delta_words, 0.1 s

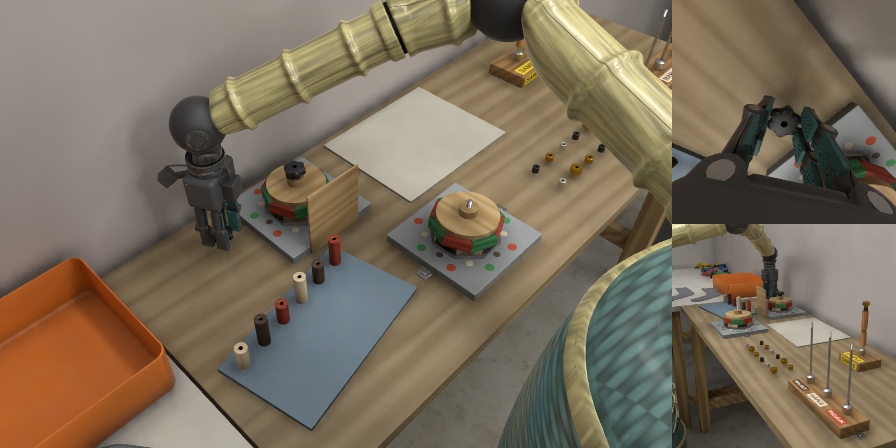R -223 812 786, 0 100 0, 32 0 95, 36. Camera 865, -2 71 70, 100 2 0

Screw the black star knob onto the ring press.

R right 13 up 53 tipaway 0 close 9
